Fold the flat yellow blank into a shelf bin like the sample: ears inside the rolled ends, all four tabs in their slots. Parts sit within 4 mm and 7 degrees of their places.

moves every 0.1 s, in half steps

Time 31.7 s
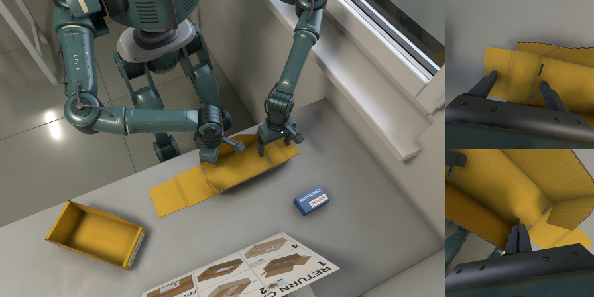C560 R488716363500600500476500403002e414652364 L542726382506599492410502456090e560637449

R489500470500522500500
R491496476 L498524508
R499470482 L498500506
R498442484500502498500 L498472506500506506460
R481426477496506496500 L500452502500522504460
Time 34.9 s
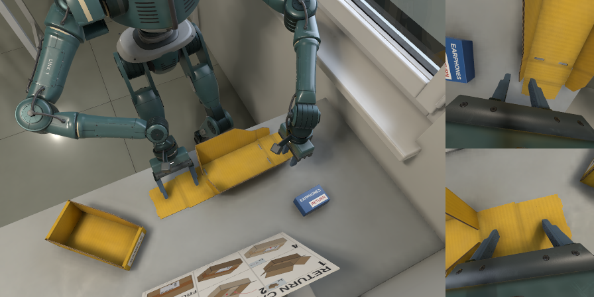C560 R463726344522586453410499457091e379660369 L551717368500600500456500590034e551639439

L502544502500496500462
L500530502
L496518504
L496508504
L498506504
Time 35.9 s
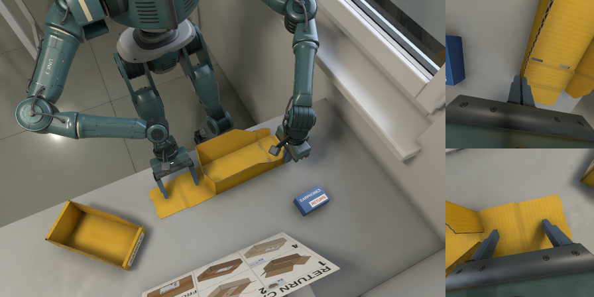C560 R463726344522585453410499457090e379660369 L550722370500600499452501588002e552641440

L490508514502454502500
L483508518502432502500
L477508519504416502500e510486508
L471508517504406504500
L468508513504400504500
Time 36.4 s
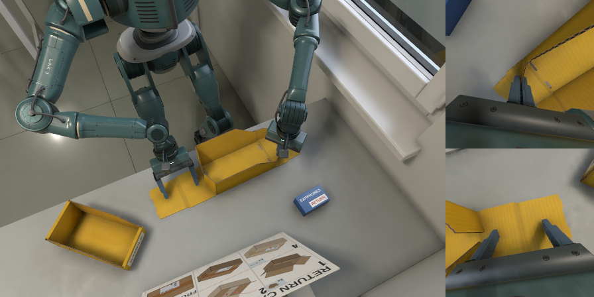C560 R463726344522585453410499457090e379660369 L545722375501600499407501537002e555638443

L466508507504398504500
L466508501504398504500
L466508493502398504500
L468508487502396504500
L473508481502398504500
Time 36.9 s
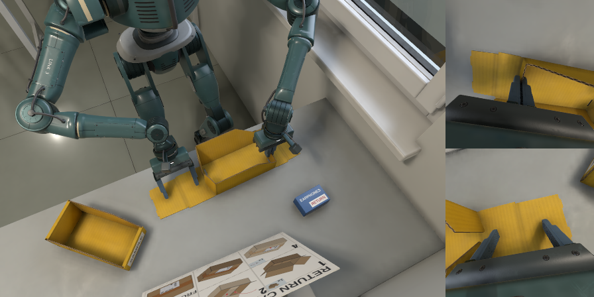C560 R463726344522585453410500457090e379660369 L536721374501600500414501450002e553637441

L479508477502402504500
L483508475502406504500
L489508476502412504500
L495510478502422504500
L499510480502432504500
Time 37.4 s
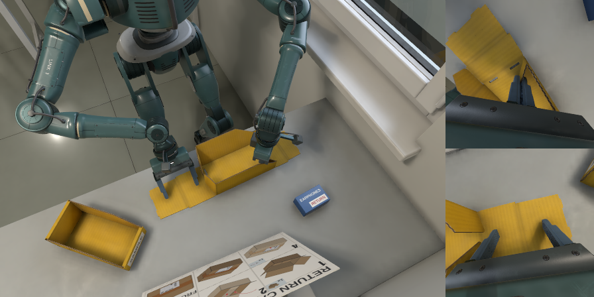C560 R463726344522585453410500457090e379660369 L531722368501600500471500404002e547638435

L502508484500446504500
L506508488500460504500
L508508494500478502500
hold
hold
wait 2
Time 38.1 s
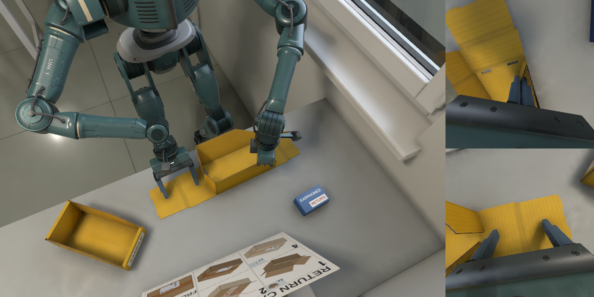C560 R463726344522585453410500457090e379660369 L530722366501600499494499400002e545639434

L512506508502514500512
L516506516502530500526
L517506523500536500500e524492517
L509502522498532502530e525488519
L507500520500520502500
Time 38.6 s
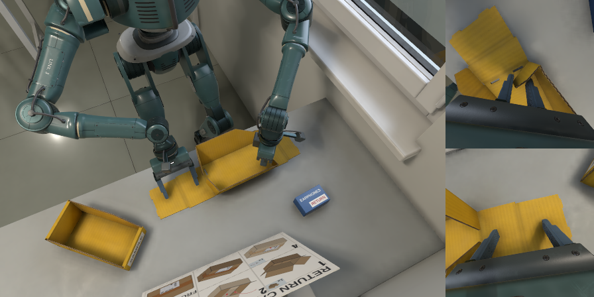C560 R463726344522585453410500457090e379660369 L533722370500600499471500404031e549638437

L508498516502508500514
L502474514
L497450518500494500500
L499442528500476502500
L505450542502454502500
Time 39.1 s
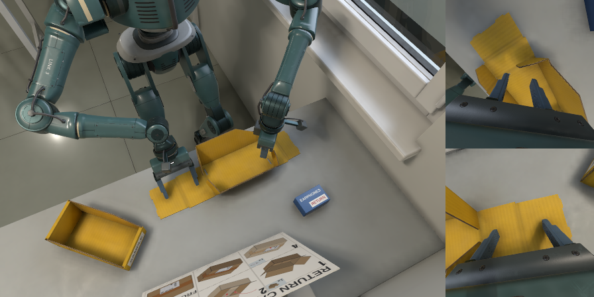C560 R463726344522585453410500457090e379660369 L533713376500600499475499403045e555631442

L508470556504442502500
L512486564504436500500
L516502567502436500500
L516514561502438502500
L513536546502450502500
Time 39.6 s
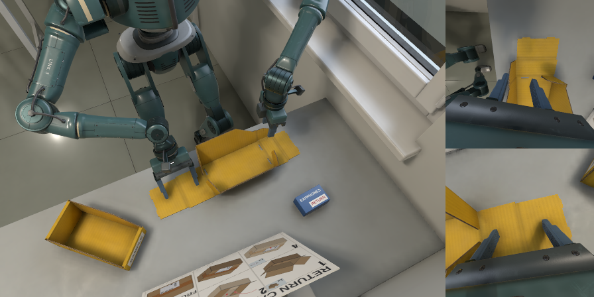C560 R463726344522585453410500457090e379660369 L536710393500600499529499404045e564625455

L507554526502464502460e506514508
L504558510502482500460e500520498
L502548498502494500460e496524490
L502532494502500500465e494516490
L502520492500500500500
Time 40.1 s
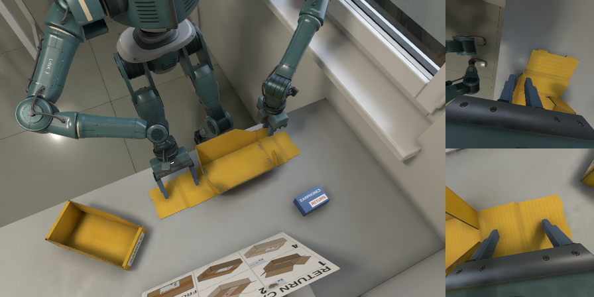C560 R463726344522585453410499457090e379660369 L537722396500600500545500410017e564630455

L504506490
L502504492
L502504494
L502504494
L502504494
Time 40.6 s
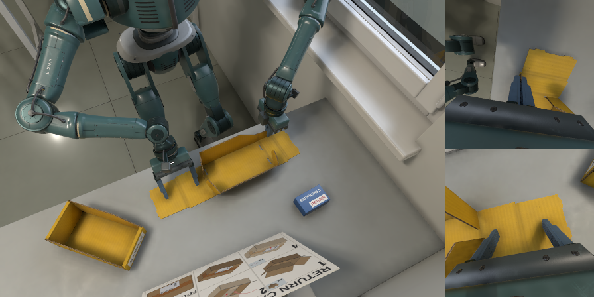C560 R463726344522585453410500457090e379660369 L538722395500600499545499410002e564630454

L502504494502504500500
L504504486500522500500
L507504480498546498500
L507504472498568498500
L503504466498584498500
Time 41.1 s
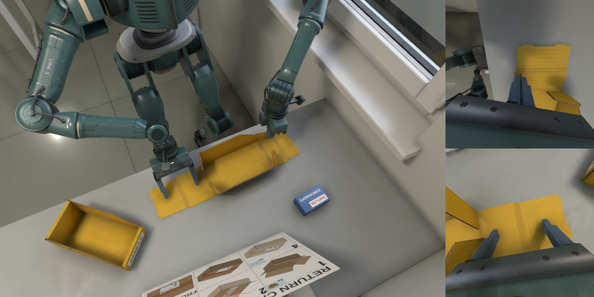C560 R463726344522585453410499457090e379660369 L539722392500600500516500401002e563631452

L499504462498594498500
L493504462498600498500
L487504466496602498500
L481504469496602498500
L477506475498602500500e481504477
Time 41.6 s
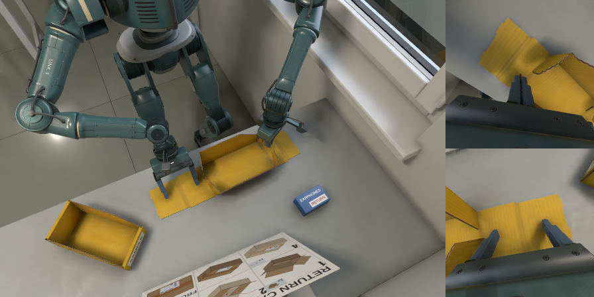C560 R463726344522585453410500457090e379660369 L536722383501600500435500424002e558634446

L473506479498604500500
L470506487498602500500
L470506493498600500500
L472508499500594502500
L476508503500588502500
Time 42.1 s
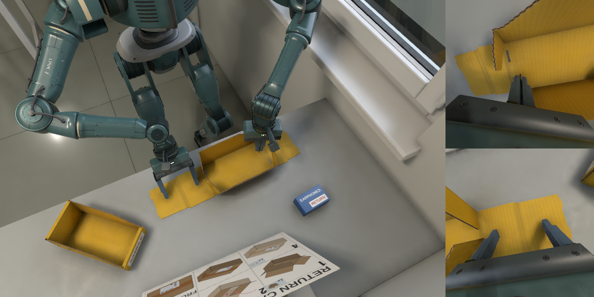C560 R463726344522585453410500457090e379660369 L528722380501600500400501502003e554635441

L480508507500578502500
L486506510498568502500
L492506510500552502500
L498506508500538502500
L502504506502520502500
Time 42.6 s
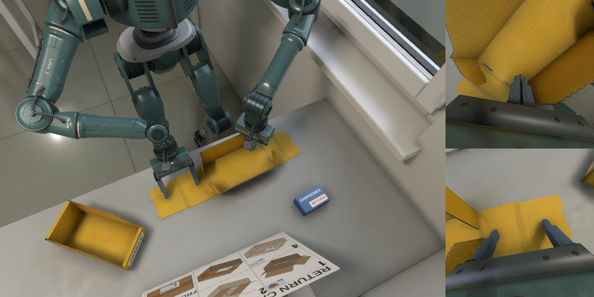C560 R464726344522585453410500457090e379660369 L523722381501600499415501552002e553635441

hold
L508504502502502502500
hold
hold
L516504496500486502512
R496522500506500502460 L526504489502470502526
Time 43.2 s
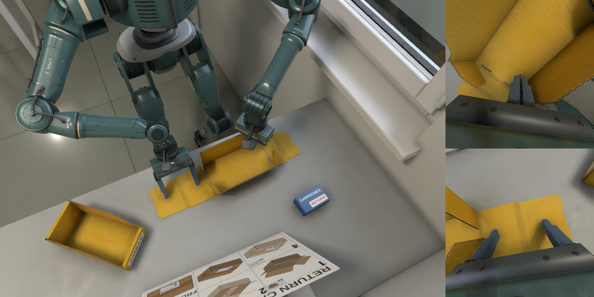C560 R464726344522585453410500457090e379660369 L524722381501600500414501552007e554635441

R498496500510500504500 L530504485502464502500
R502466500516500506500 L528502487500468502526
R510426496522498509500 L524500491500480502500
R518406503528498513500 L518494495
R540420513530498515500 L510468496e504472502
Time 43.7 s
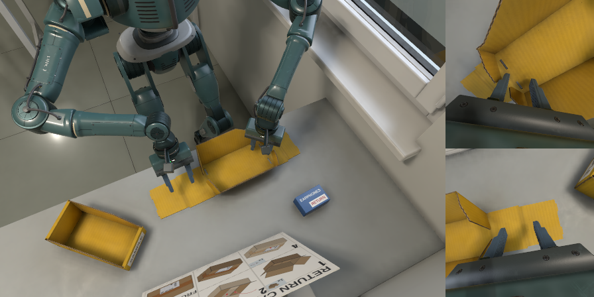C560 R465713344516593467410500456051e382653365 L530722379499600500405499531042e554636442

R563438524530498515500 L510438500498498498478e514456510
R581462532528498515500e556494490 L528426507492488498500e531452533
R589480537524498513500e610492495 L554434516486474500500
R595492539e610492503 L579456520476460499500
R595500541 L593484527472452499500
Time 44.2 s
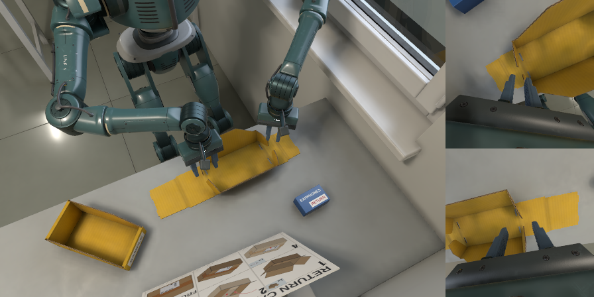C560 R486704352506599488411500455050e408650363 L541707381502599490401503515020e563626453

R585522537500500500500 L595508531470446499500
R571546530 L587524531468446499500
R547566519 L571544528470450499500
R526570511 L553556528474454499500
R510560504 L533554523478462499500
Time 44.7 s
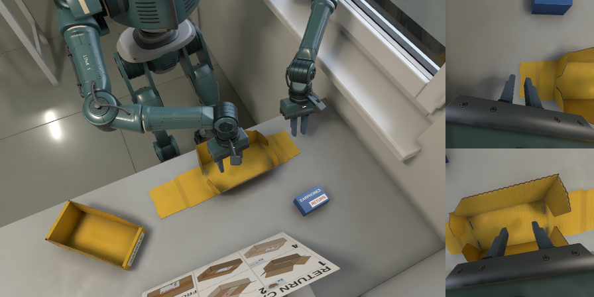C560 R502715358506599488411499455050e424655368 L562714389514593466405503468020e572630472

R506548502 L523544519482470499500
R504526500 L512524510490484500500
L504508502
hold
hold
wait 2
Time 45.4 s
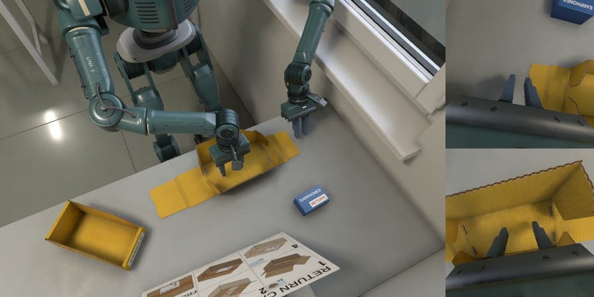C560 R503722359506599487411500455050e425658369 L565720392520590461410500455020e573634475

R498498502 L500500502
hold
hold
hold
R500518500 L498516504e498504494
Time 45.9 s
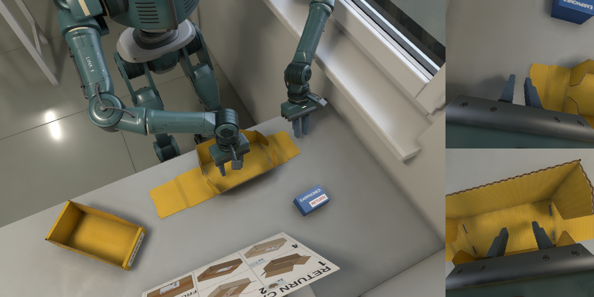C560 R502722359506599487411500455050e425658369 L565720392520590461410500456020e573634476

R500536500 L498532508e498512496
R498542500 L498538508e498512496
R500532498 L498530504
R498524500 L490516496
L484510490
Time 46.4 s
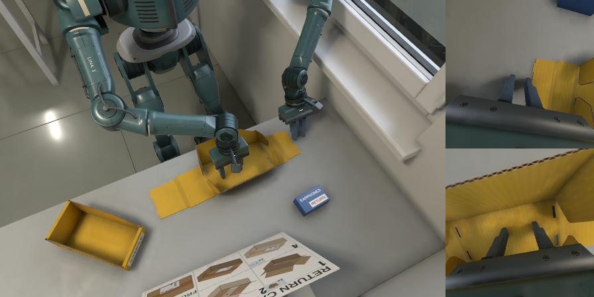C560 R502727359506599487411500455050e425660371 L564726393521589460411501455021e573636474

L478510487
L478510487500500504500
L482510491
R500524500
L484510492
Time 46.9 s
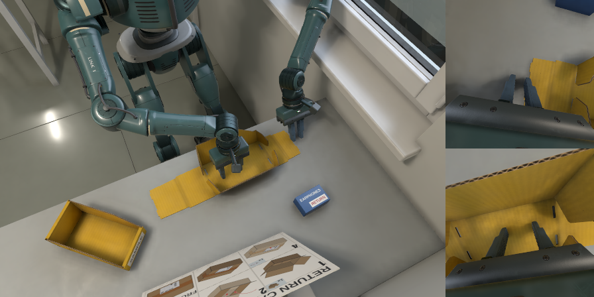C560 R502727359506599487411500455050e425660371 L562726392522589461411502454020e572637472

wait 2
L490508494
L496506498
L496496498
L494484496
L488470494
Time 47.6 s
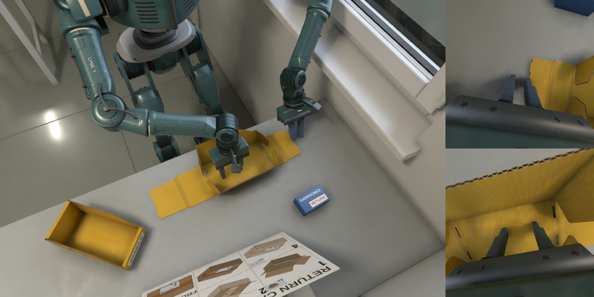C560 R502727359506599487411500455050e425660370 L562724392521590461411501455020e572636473

L486470492502502502500
L492490496
L502514500500502502500
L510528504
L512530504
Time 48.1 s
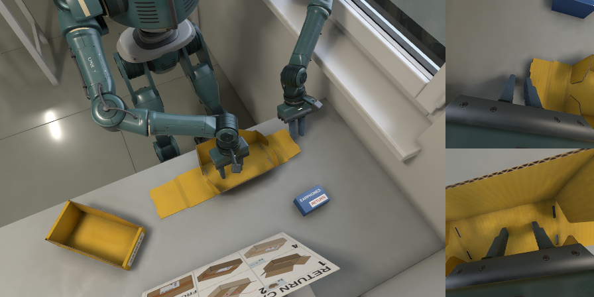C560 R502727359506599487411500455050e425660371 L563723392520590461411501455020e573636474

L504520500
L492508494500500502500e498500494
L488492492498500504500e500494498
L492484494496500508500e504490510
L490478494492500516500e507488522
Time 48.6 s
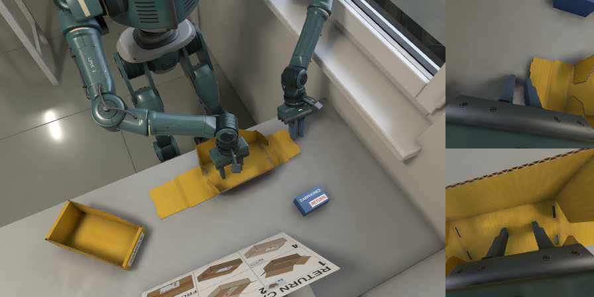C560 R502727359506599487411500455050e426660371 L562724392518590460411498455020e573636475

L488478492489500524500
L484480490491502530500
L480482485495504532500
L474488483497504528500
L471494481495502524500
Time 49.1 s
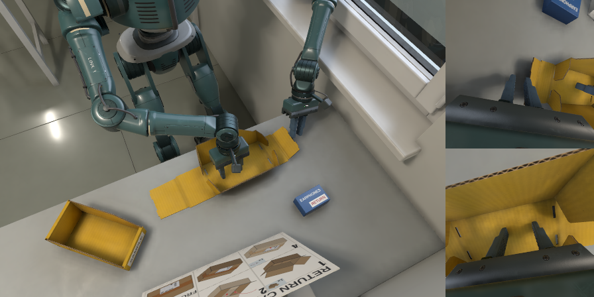C560 R502727359506599487411500455050e425660370 L559719391497589455414475456019e574634479

L471502481495502522500
L474504483495502520512
L482498485499504522500
L490490486501504522526
L492486486501506520500
